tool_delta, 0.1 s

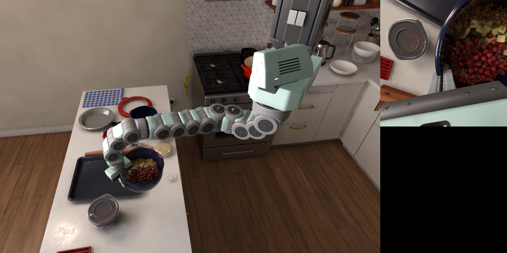R -309 1062 787, 6 100 6, 68 -8 73, 3. Base. Camera 1337, 0 66 75, 100 0 0

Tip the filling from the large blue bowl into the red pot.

R501501496496501500497 B484475460
